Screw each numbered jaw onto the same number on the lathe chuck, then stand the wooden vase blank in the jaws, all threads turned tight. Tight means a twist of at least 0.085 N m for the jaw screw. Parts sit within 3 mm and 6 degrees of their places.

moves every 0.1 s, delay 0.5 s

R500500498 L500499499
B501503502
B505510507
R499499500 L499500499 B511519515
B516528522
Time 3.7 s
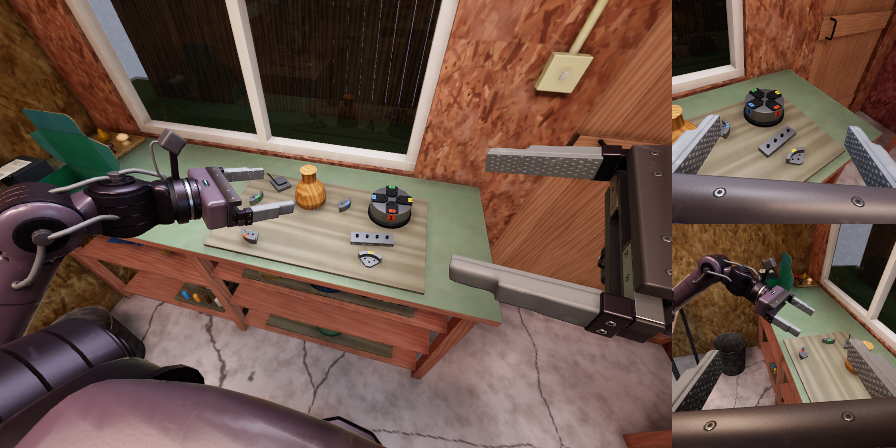C547 R527536289418527551549485586110e614583247 L473576343578531554558496419110e388596252

B519537528
B523545533
B526551538
B528555541
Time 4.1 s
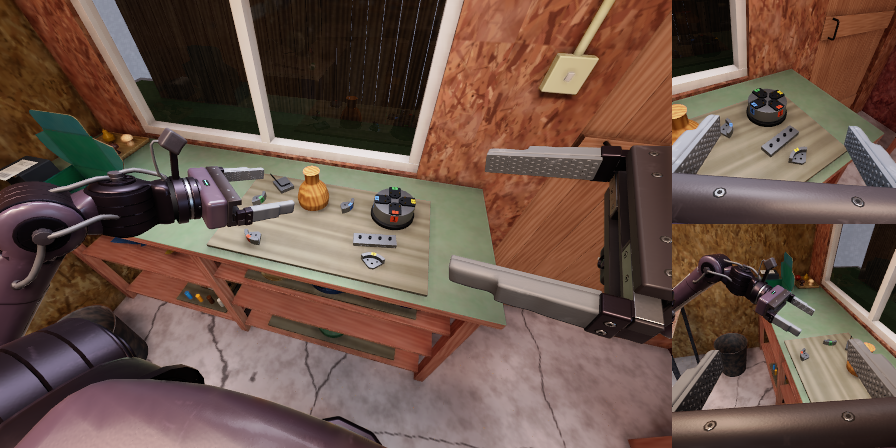C547 R527536290418526551549485586110e614583247 L473576344578531554558497419110e387596253

B528557543
B529558544
B529558544
B528556543
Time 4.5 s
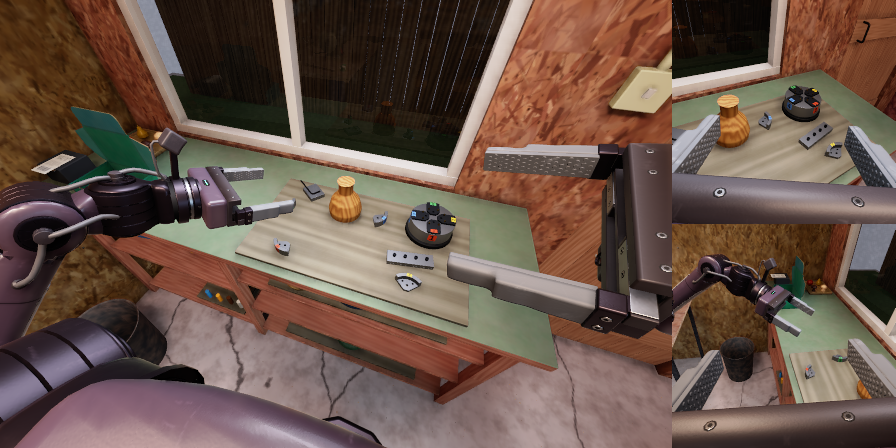C547 R527536290418526551549485586110e616583243 L472576344578531554558496419110e390596251

B526552540
B524547536
B521541531
B518533525
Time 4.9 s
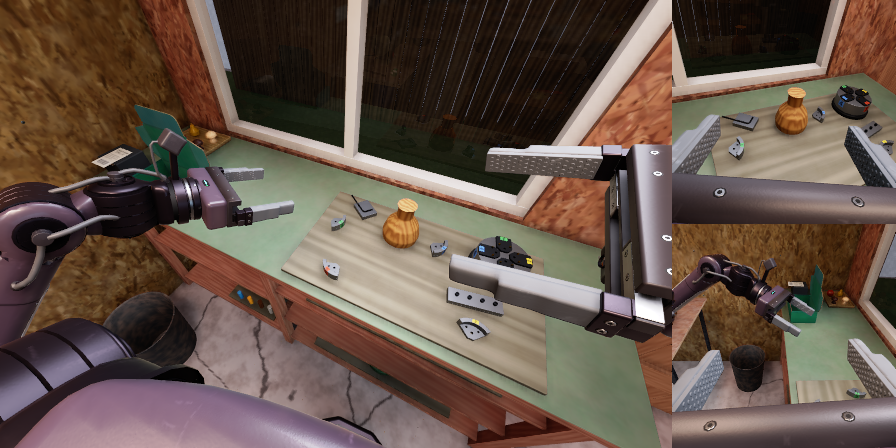C547 R527536289418527551549485586110e617583242 L473576343578531554558496419110e391596250

B513524518
B508515511
hold
hold
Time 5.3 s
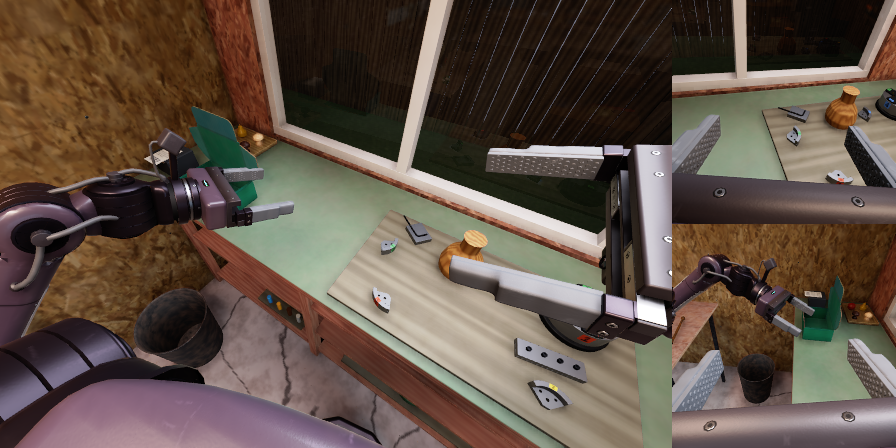C547 R527536289418527551549485586110e617583242 L473576343578531554558496419110e391596250

hold
hold
hold
hold
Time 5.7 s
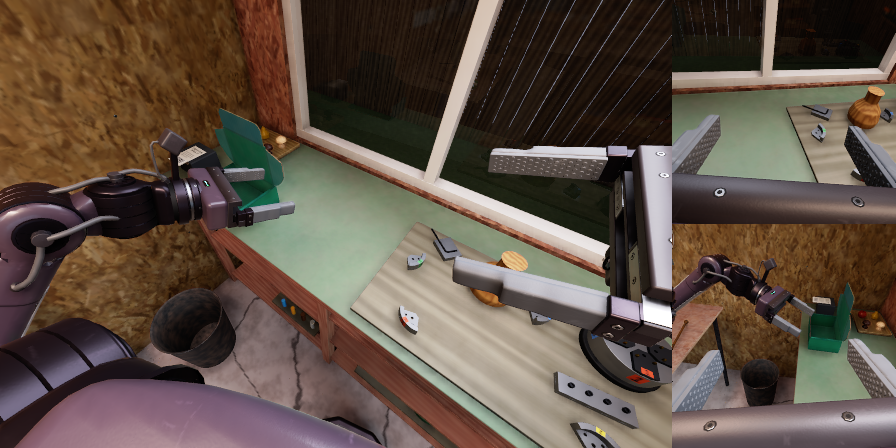C547 R527536289418527551549485586110e616583245 L473576342578531554558496419110e389596250

hold
hold
hold
hold
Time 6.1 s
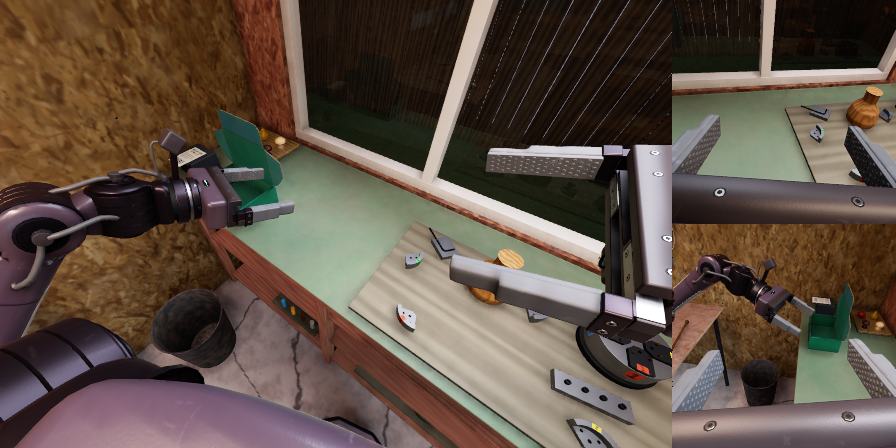C547 R527536290418526551549485586110e614583247 L473576343578531554558497419110e387596252

hold
R499500499499500500500
R498500500498499501500
R496500501495498502500
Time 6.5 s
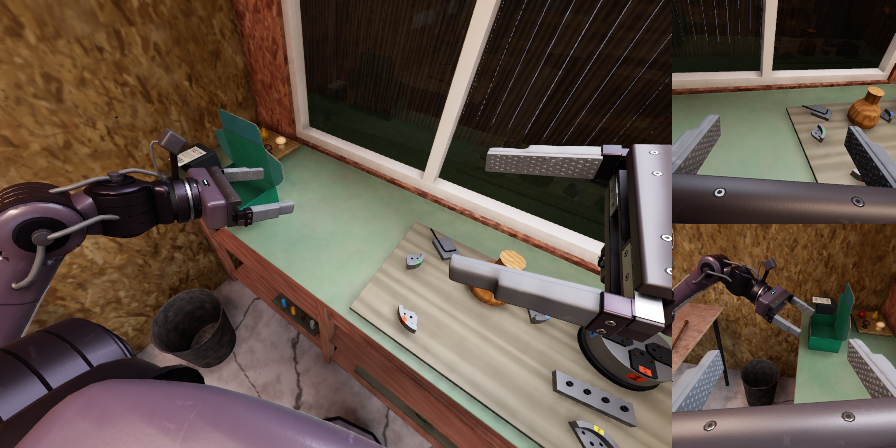C547 R527536290418527551549485586110e615583247 L473576343578531554558496419110e388596252

R494500502492498504500
R492500503490498504500
R490501504487497505500
R488503506484496505500
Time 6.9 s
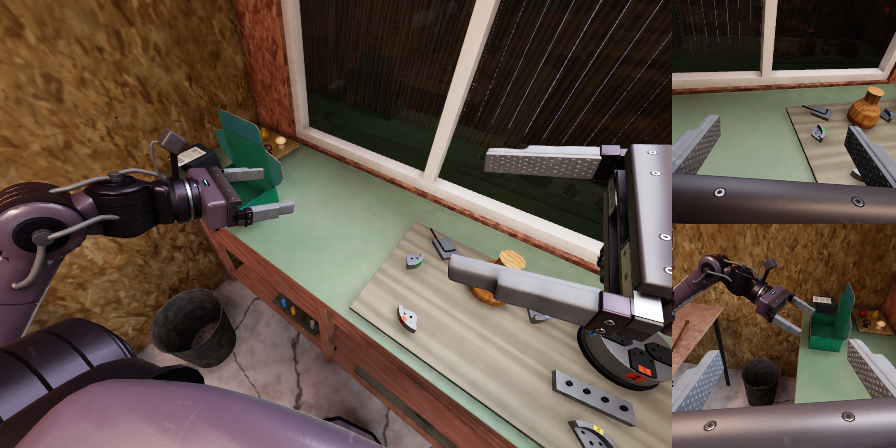C547 R527536290418527551549486586110e614583247 L473576343578531554558496419110e388596252

R485505507482496505500e495495512
R482507509479496505500e495493512
R480509510476497504500e493492515
R479513512475498503500e492490516
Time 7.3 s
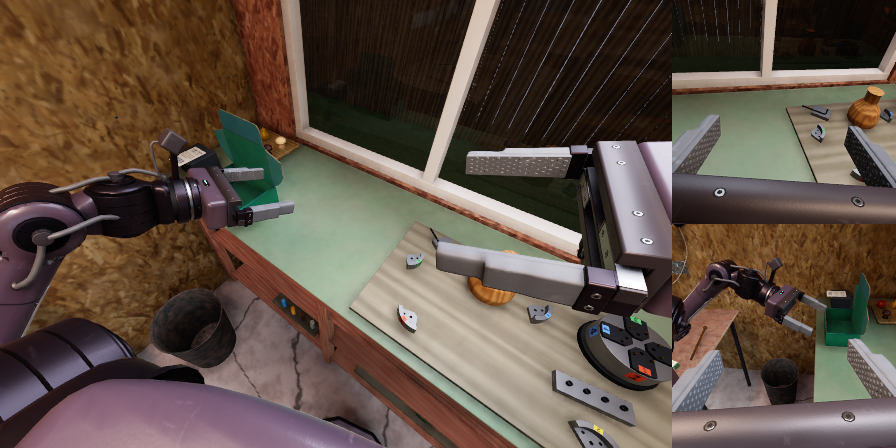C547 R524536291415529544546500589110e613582250 L473576343578531554558496419110e388596252

R476517513473498501500e491490517
R475522514471499500500e489489518
R474527514469501498500e488488518
R473532515468503495500e488486518
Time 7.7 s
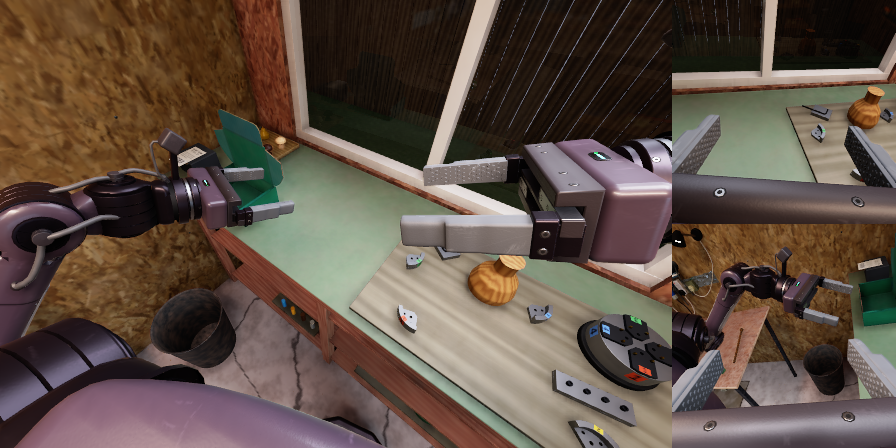C547 R516539296410533529539531587110e611580255 L473576343578531554558496419110e388596252

R474538515468505492500e487484518
R477544516469507490500e486483518
R481550516469509488500e486484516
R487555517470512486500e485484516
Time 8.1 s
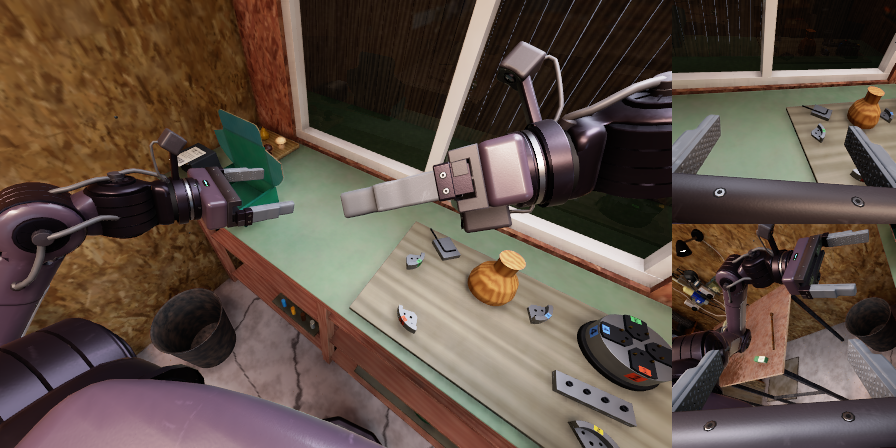C547 R505548302409541510537565566110e607575263 L473576343578531554558496419110e388596251

R493558517472514483500e485482514
R500560517475515481500e484479514
R508561518477517480500e483481513
R517560520480520479500e484482511
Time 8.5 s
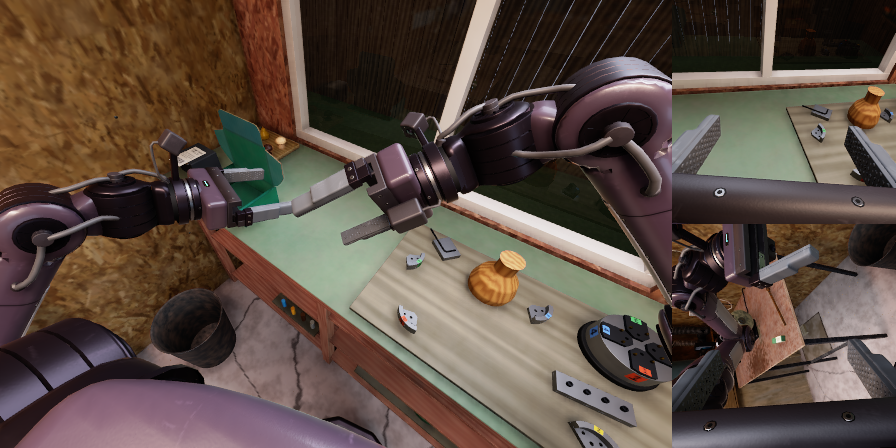C547 R494566310416554494551583525110e601569271 L473576343578531554558496419110e388596251

R526558521483521478500e484481511
R535553522486522478500e485481508
R541546524489522479500e484483507
R546539525492522479500e484482507
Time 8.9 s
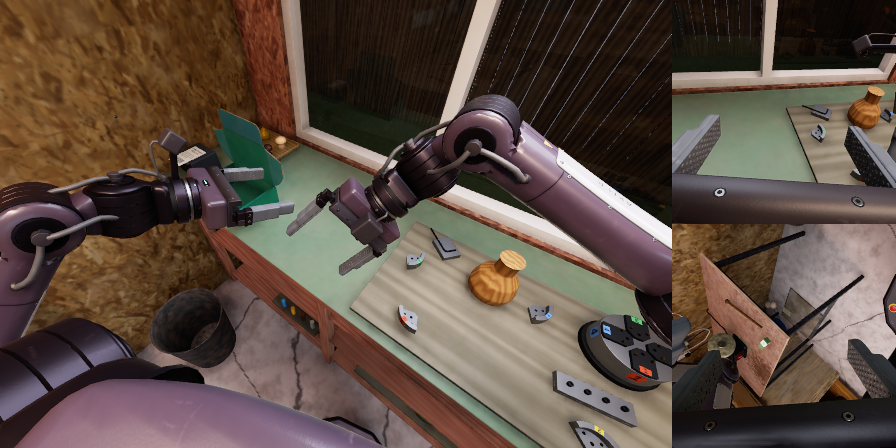C547 R492593318430570484571567478110e594561277 L473576343578531554558496419110e388596251

R549532525495522479500e484484506
R551524524498521481500e487486504
R551516523499519483500e486486504
R550510522501518484500e488488503
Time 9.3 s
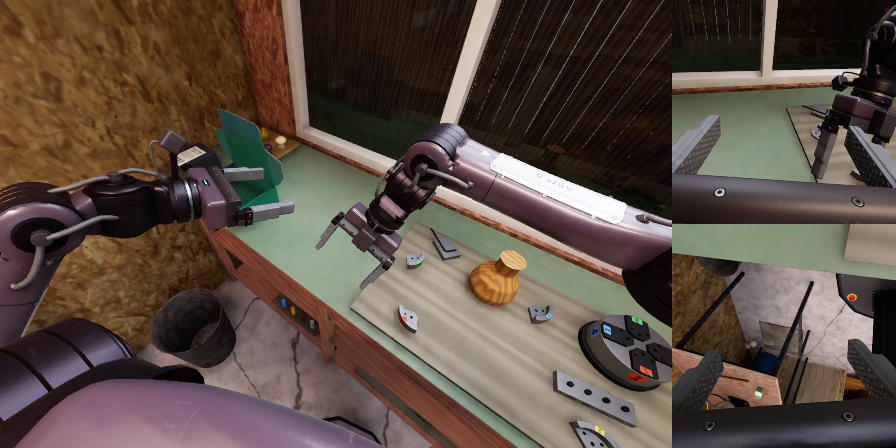C547 R506620330453587484572528437110e586551282 L473576343578531554558496419110e388596251

R546504520502516486500e488490503
R541499518502513488500e488492503
R535497515503511489500e490493502
R529496512503510491500e493495501
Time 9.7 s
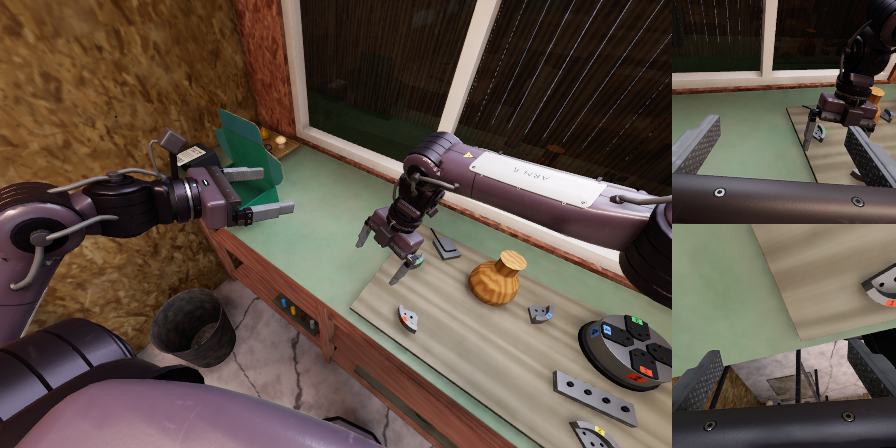C547 R529632341476596490553505415110e580544284 L473576343578531554558496419110e388596251

R522495509503507494500e494495501
R516496505502505496500
R508498501
R503499499
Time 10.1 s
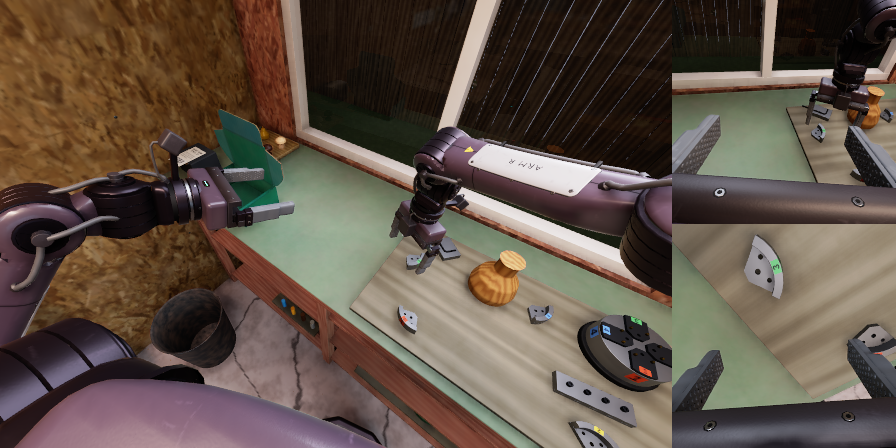C547 R547633350493600497534499406110e577540285 L473576343578531554558496419110e388596251

R501500499500500499500
hold
R500499498
hold
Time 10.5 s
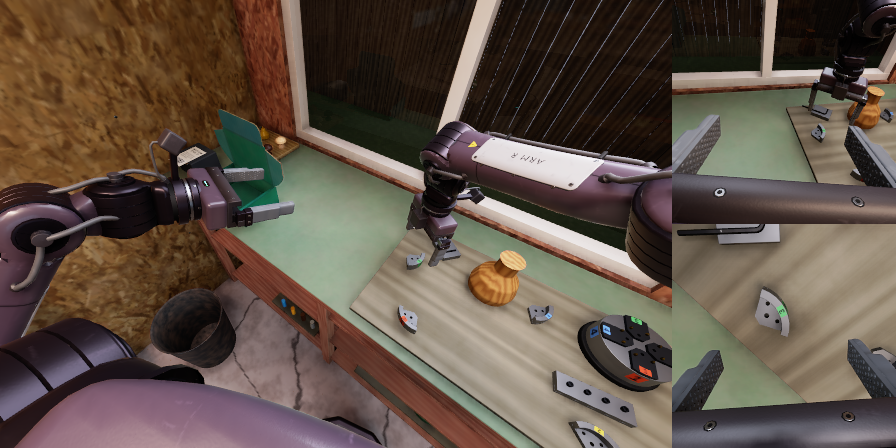C547 R554631353499600500526500403110e576538285 L473576343578531554558496419110e388596251

hold
R501499497
R501498496
hold
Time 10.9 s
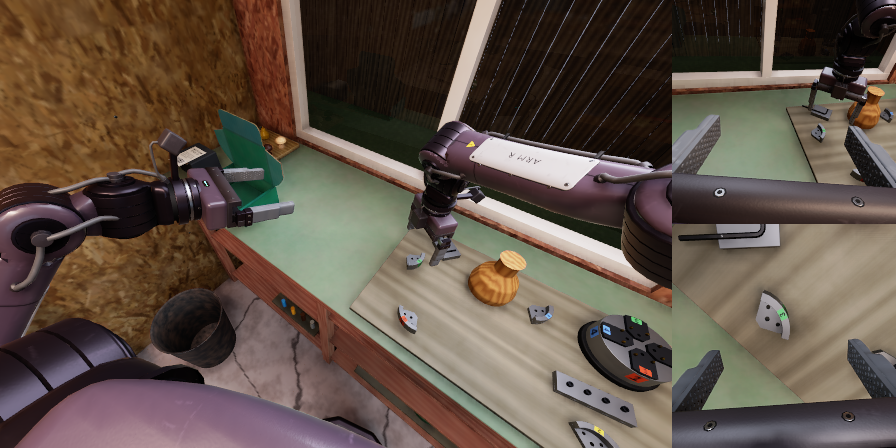C547 R554631354500600500526500403110e575538285 L473576343578531554558496419110e388596251

hold
hold
R500506498500500500460
R500514498500500501460
R501522498501500501460
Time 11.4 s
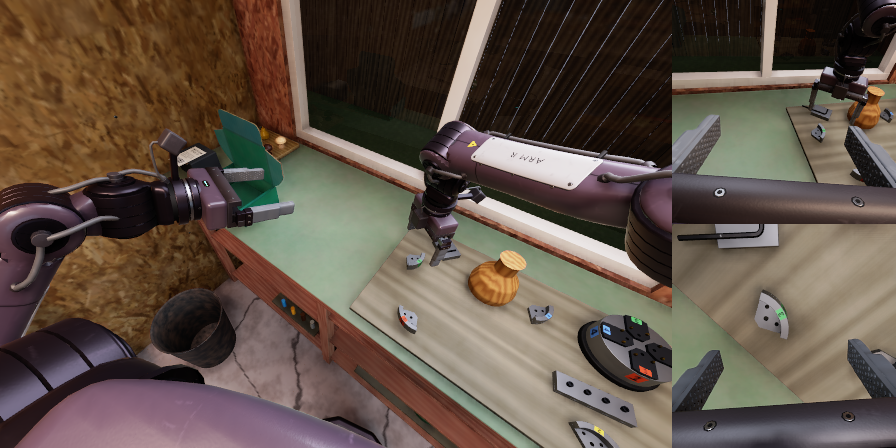C547 R554631353500600500526500403110e576538284 L473576343578531554558496419110e388596251

R501526499501500500500
R500522499500500500460
R500513499500500500460
R500505498501500500460
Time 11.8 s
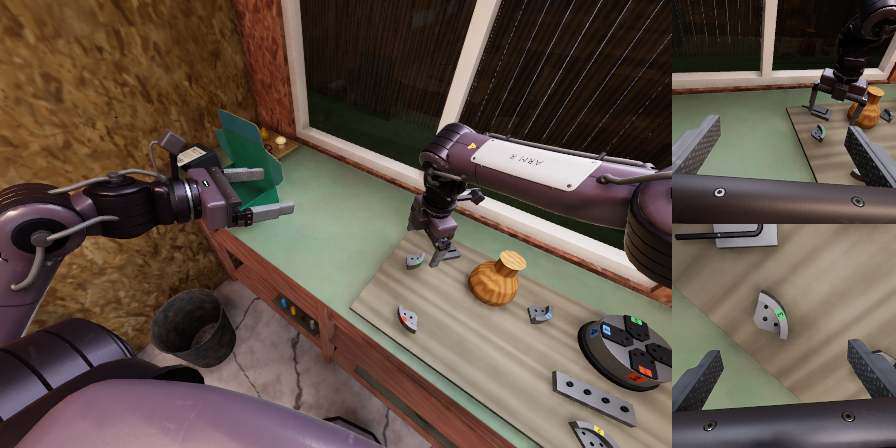C547 R554633353500600500526500403110e576539285 L473576343578531554558496419110e388596251

R500501497501500500468
R501499498
hold
hold
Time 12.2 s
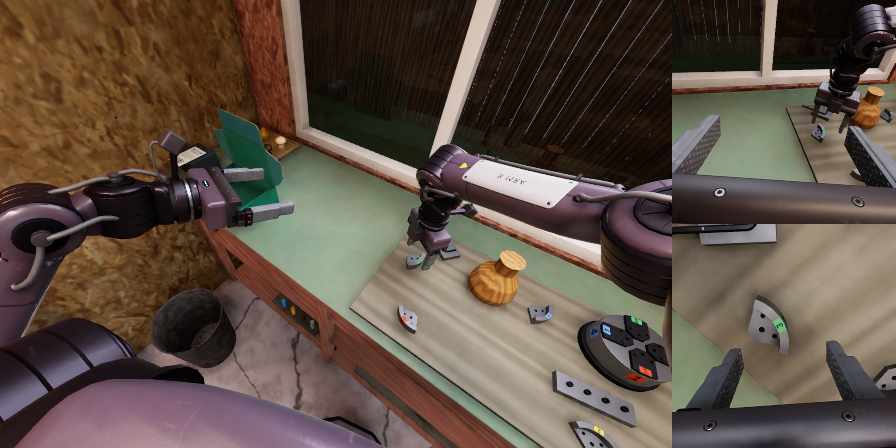C547 R554643353500600500526500403058e575546286 L473576343578531554558496419110e388596251

R500502498
R500506498
R501511498500499500500
R501514499
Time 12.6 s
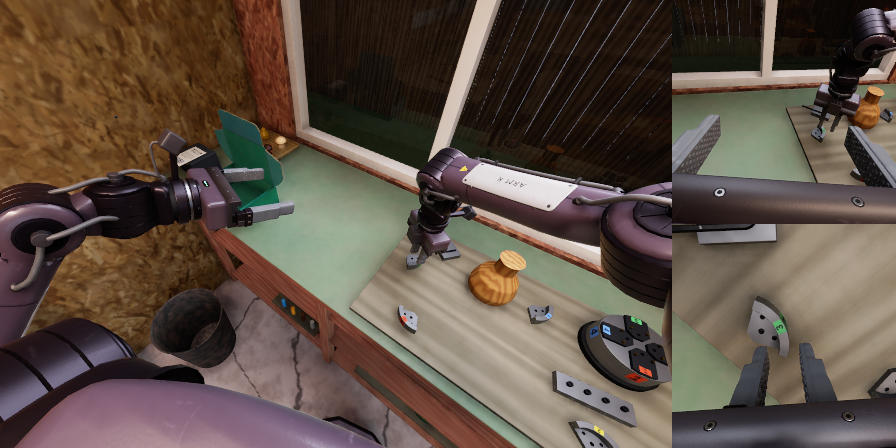C547 R554644353500600501526501403026e576546286 L473576343578531554558496419110e388596251

R501516499
R501514498500500500500
R501510498
R500505498
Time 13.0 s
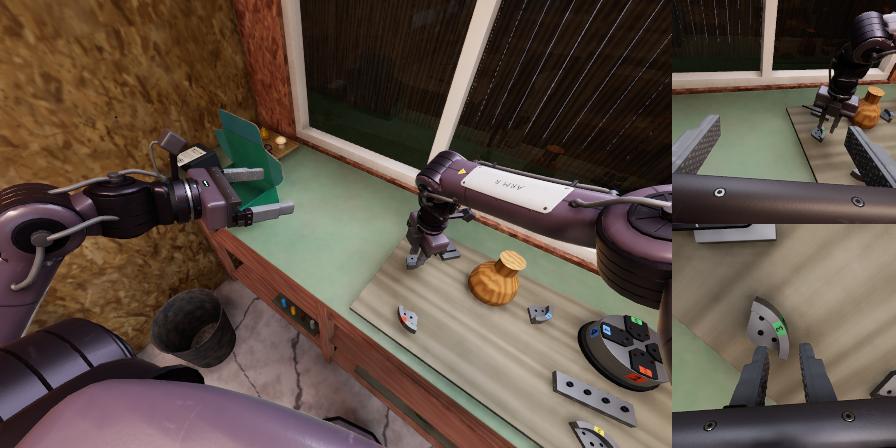C547 R554646353500600500526500403026e575547286 L473576343578531554558496419110e388596251

R500502498
hold
hold
R501499499500500500474
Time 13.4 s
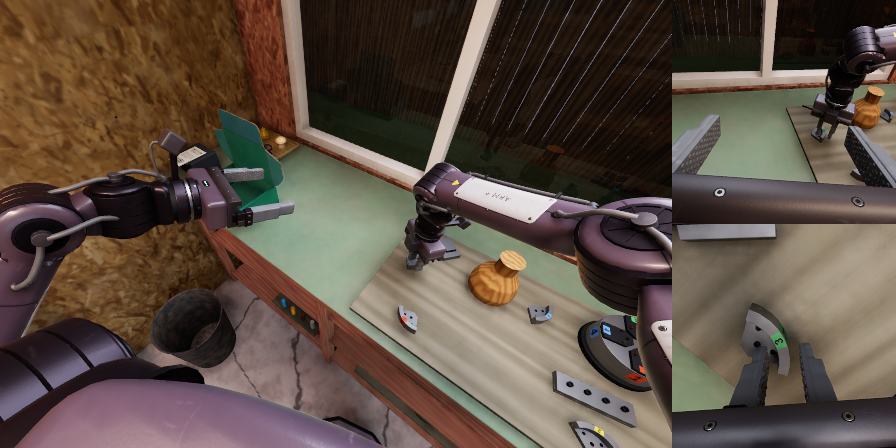C547 R554653353500600500527500404026e573552287 L473576343578531554558496419110e388596251

hold
hold
hold
hold
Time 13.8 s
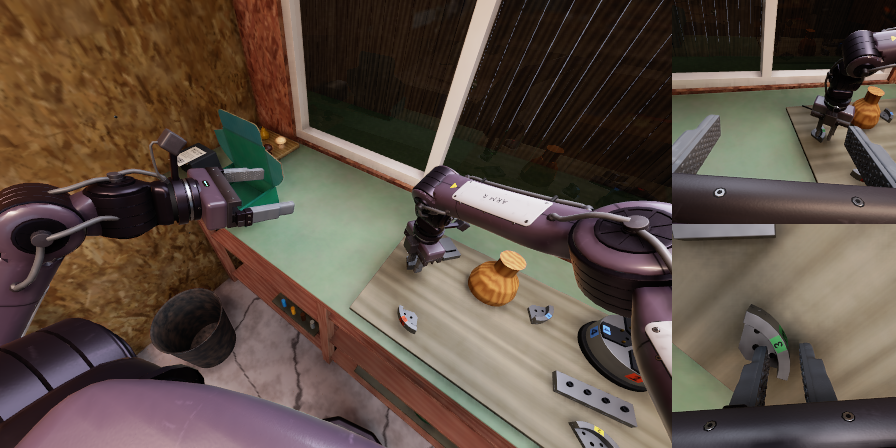C547 R554654353500600500527500404026e573552287 L473576343578531554558496419110e388596251

hold
hold
hold
hold
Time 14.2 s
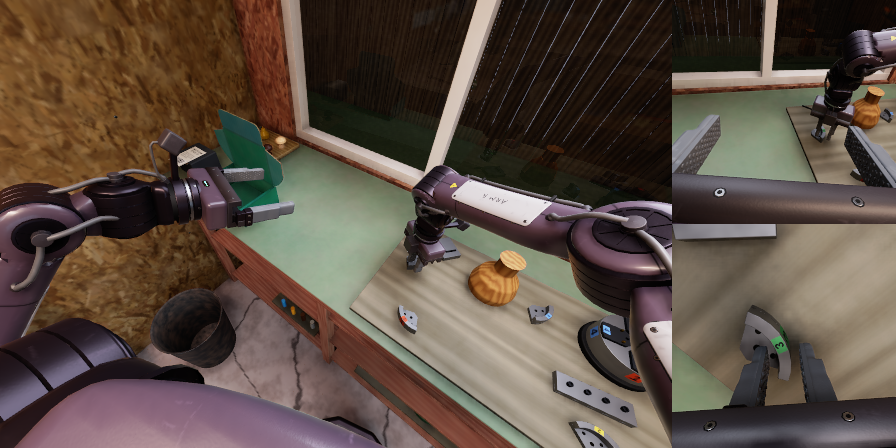C547 R554654353500600500527500404024e573553287 L473576343578531554558496419110e388596251

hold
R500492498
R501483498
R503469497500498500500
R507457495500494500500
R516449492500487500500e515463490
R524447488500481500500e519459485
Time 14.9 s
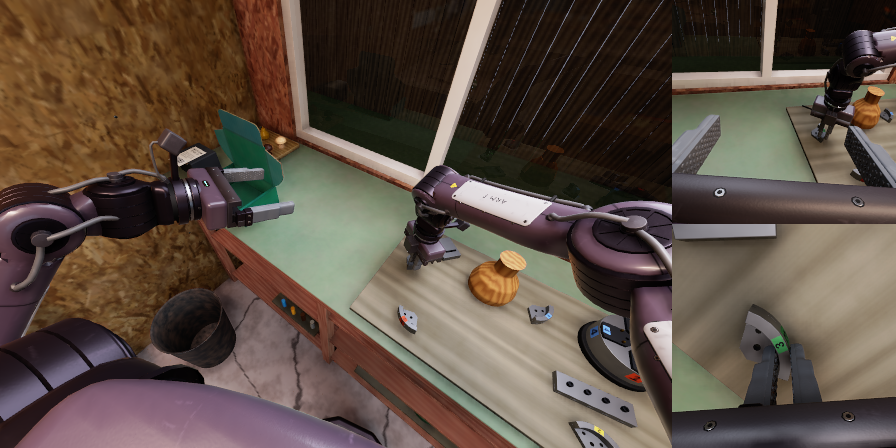C547 R554654353500600500527500404011e573552287 L473576343578531554558496419110e388596251

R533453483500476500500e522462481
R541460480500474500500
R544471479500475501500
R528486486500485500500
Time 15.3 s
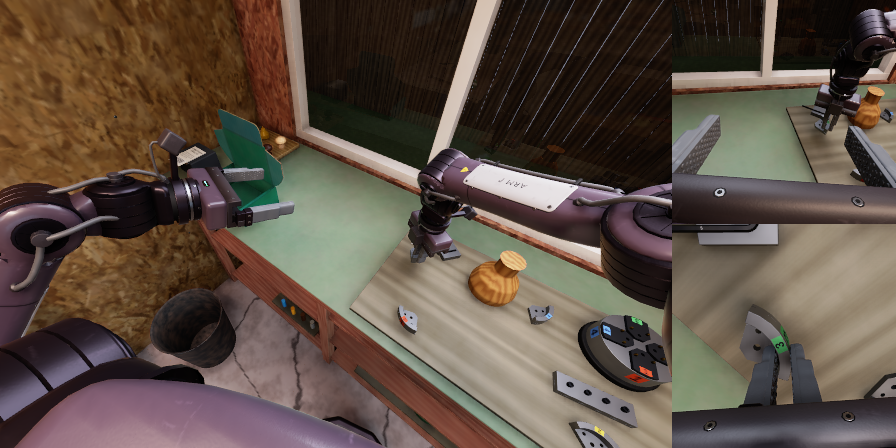C547 R556639352500600500533500406011e579539283 L473576342578531554558496419110e388596251

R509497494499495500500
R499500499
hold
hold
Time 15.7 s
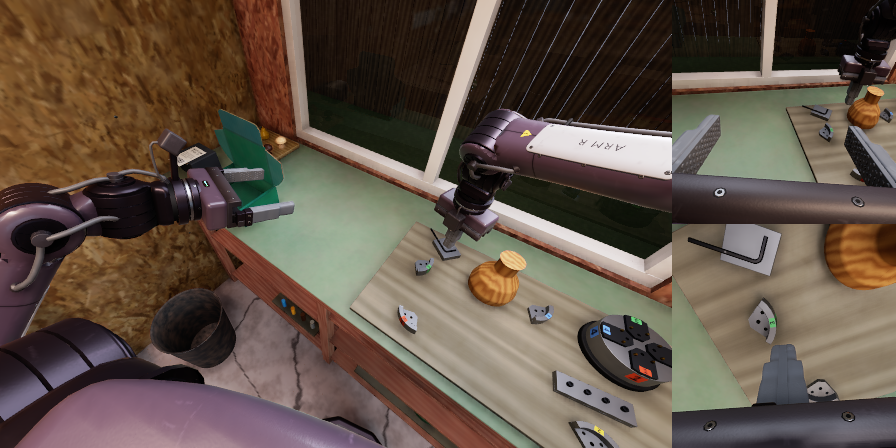C547 R569621346500600500561500421000e588527276 L473576343578531554558496419110e388596251

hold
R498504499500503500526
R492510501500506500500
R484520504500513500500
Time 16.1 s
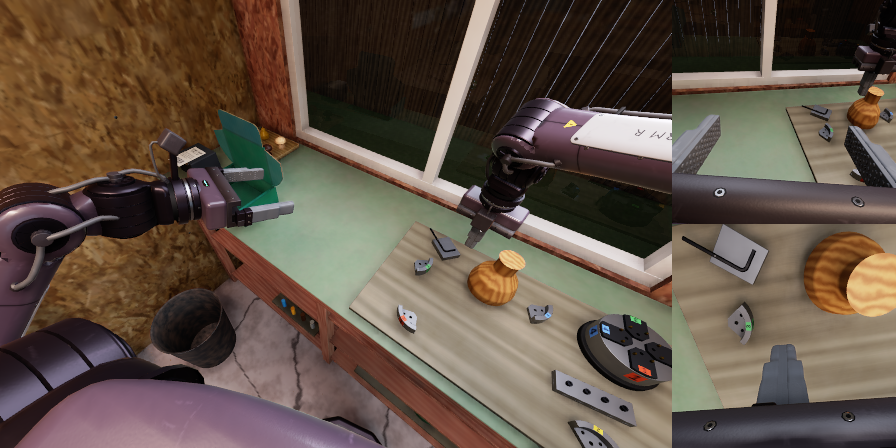C547 R576618343499600500571500430000e591523273 L473576343578531554558496419110e388596251

R478529507501519500500
R474537507501523500500
R474539507500525499500
R479535505500521499500
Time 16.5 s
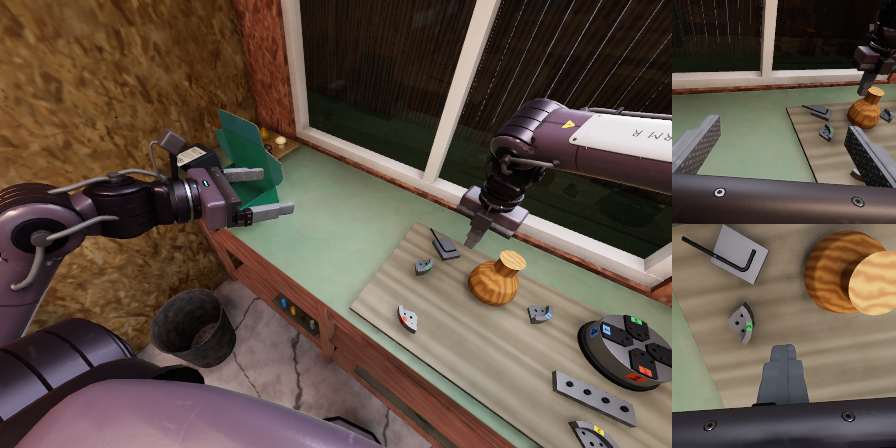C547 R575619344500600499569500428000e591525274 L473576343578531554558496419110e388596251

R486529503501514500500
R493520500501507500500
R499513499
R501506499
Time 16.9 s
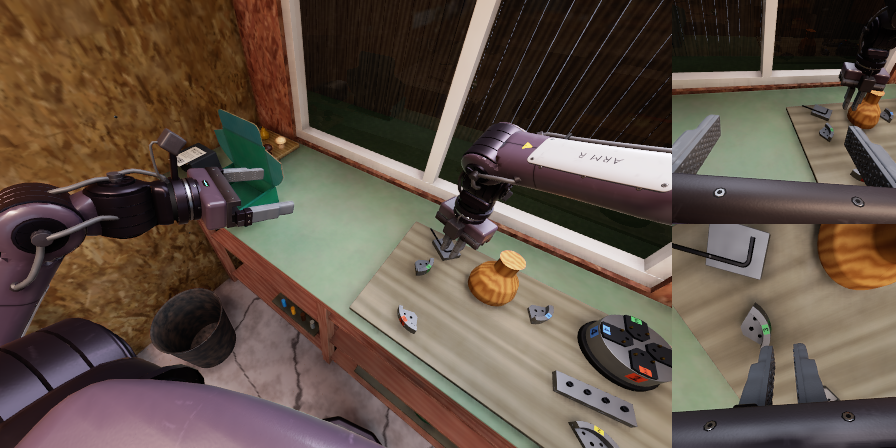C547 R567631346500600500549500413023e588534279 L473576343578531554558496419110e388596251

hold
R500499498
hold
hold
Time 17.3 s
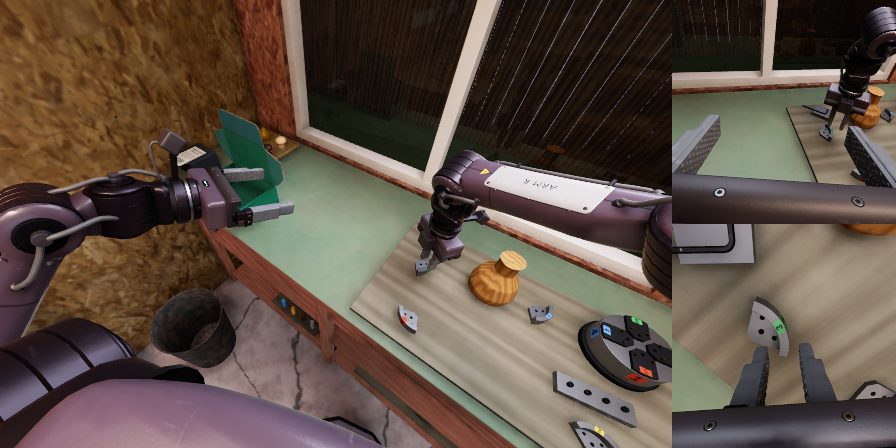C547 R560644348500600500527500404026e583544283 L473576343578531554558496419110e388596251

R501501498
R501504498500501501500
R500509498
R499512499
R500512499
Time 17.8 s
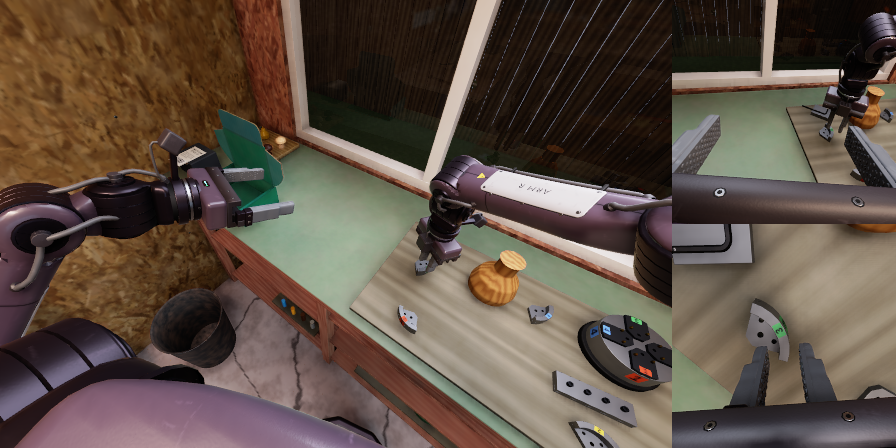C547 R560646348500600500528500404026e582545283 L473576343578531554558496419110e388596251

R500511498
R500508498
R501504499
R501501499
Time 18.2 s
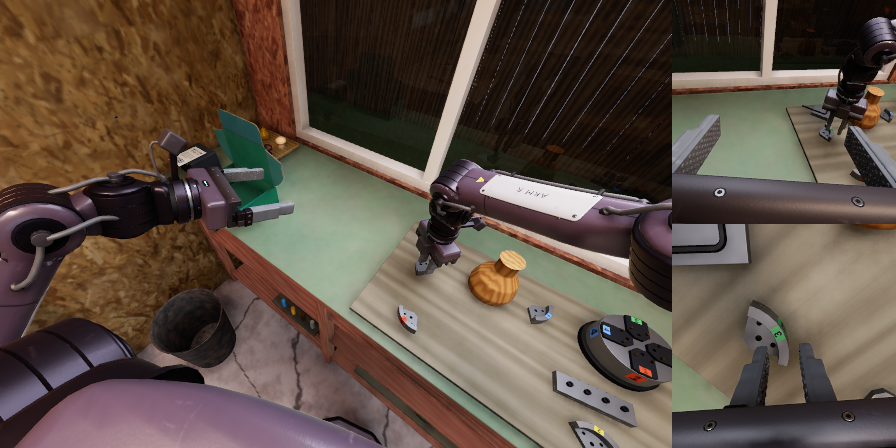C547 R559649348500600500527500404026e582547283 L473576343578531554558496419110e388596251

hold
R501500498500500500474
hold
hold
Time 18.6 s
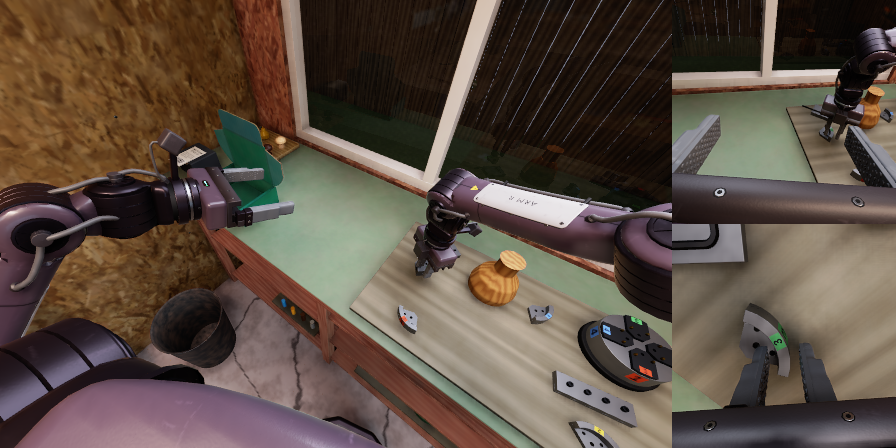C547 R559653348500600500527500404026e581550284 L473576343578531554558496419110e388596251

hold
hold
hold
hold
hold
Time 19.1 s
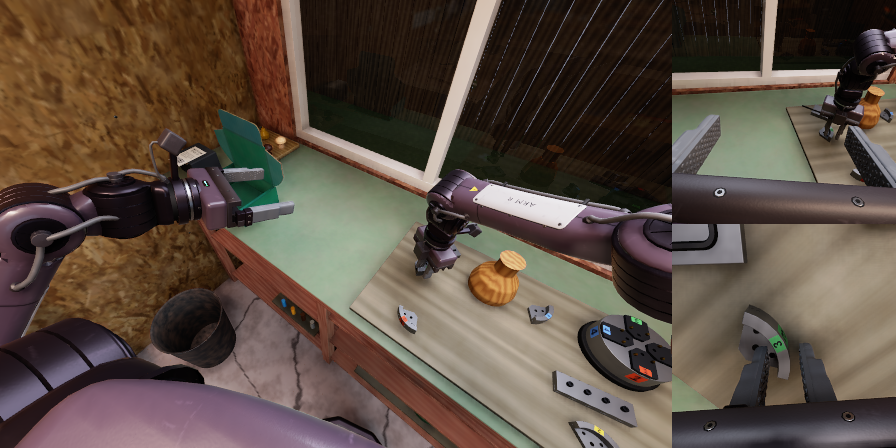C547 R559654348500600500527500404026e581551284 L473576343578531554558496419110e388596251

R500492499
R500484498
R503470497501498500500e503478497
R506458496501494500500e507471494
R513450493500488500500e511468490
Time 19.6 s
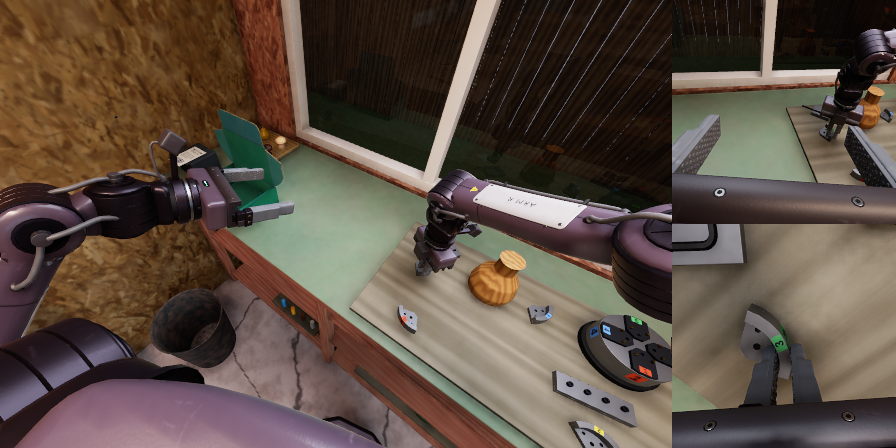C547 R559654348500600500527500404011e581551284 L473576343578531554558496419110e388596251

R521448489500482500500e514466486
R530451486500478500500e517465481
R537457483500475500500e517468478
R543464480499474500500e518473476
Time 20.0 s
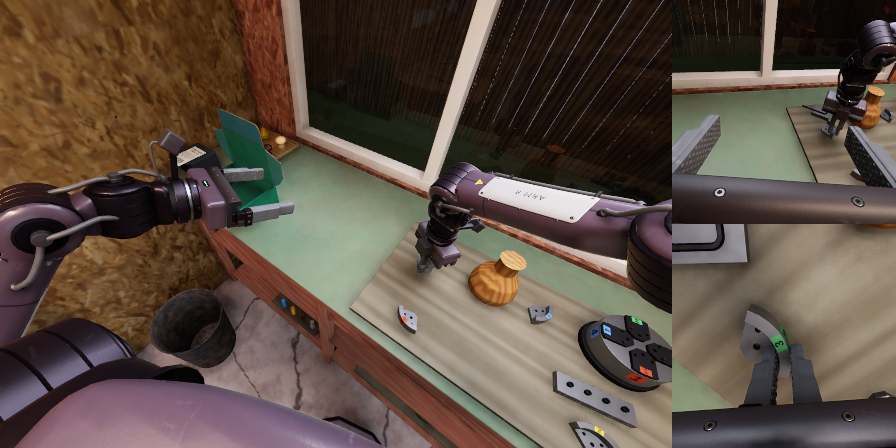C547 R560647348500600500528500404011e583545283 L473576343578531554558496419110e388596251

R547470478499474500500e521481475
R550477477500474500500e523488474
R552483476500474500500e522493475
R553488476500475500500e521497476
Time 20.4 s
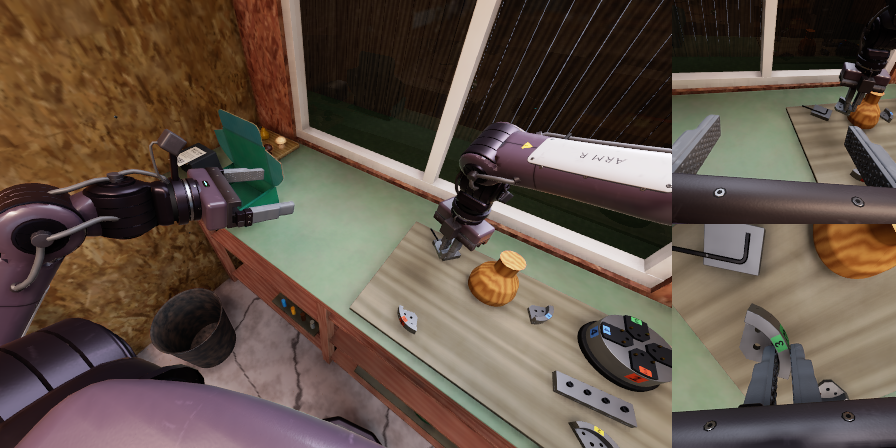C547 R571623343500600500556500417011e593526273 L473576343578531554558496419110e388596251

R554491476500475500500e518498478
R555496476500475500500e517503480
R554499476500474500500e516505481
R554502475500474500500e515508484
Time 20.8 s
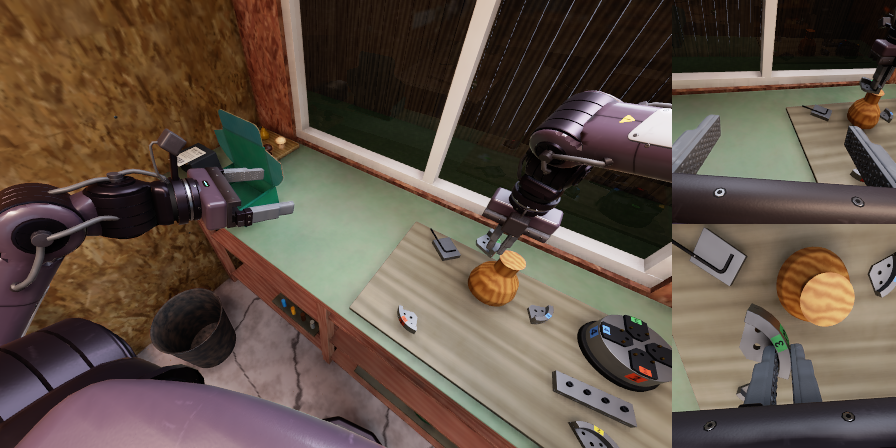C547 R589612336500600500581500441011e600520264 L473576343578531554558496419110e388596251

R554504476500474500500e513510486
R553509476500474500500e512514489
R552511477500474500500e511517491
R551515476500474499500e510518496
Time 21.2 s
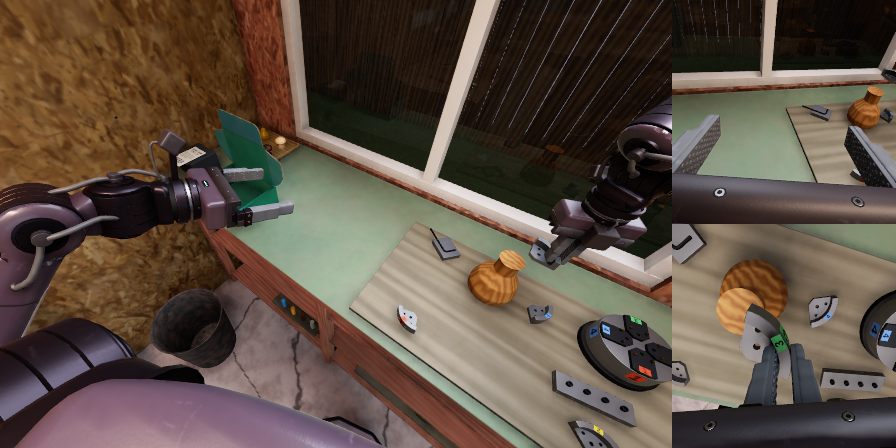C547 R612609326500600499597500475011e609520253 L473576343578531554558496419110e388596251

R549518478500473499500e508521498
R544524480500476500500e505523504
R538529482500481500500e504526507
R525530488501488499500e503525508
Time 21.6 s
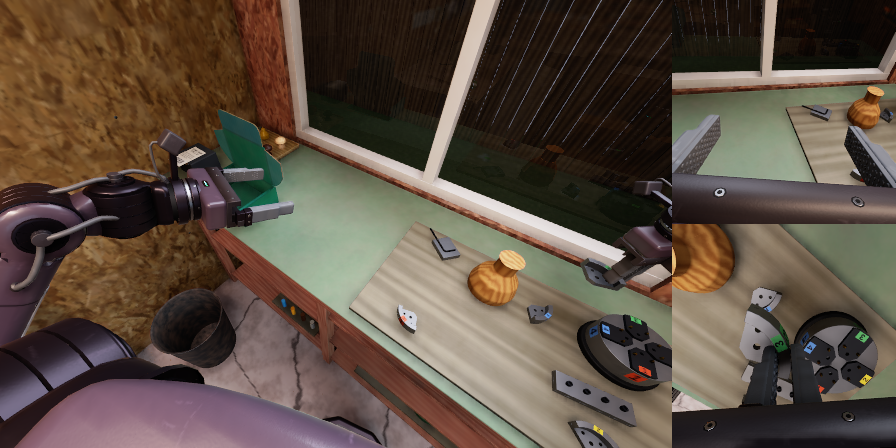C547 R636611316499600499599501515011e616524246 L473576343578531554558496419110e388596251

R512528493501494499500e502521505
R503520497
R499511499500500500500
R498504499
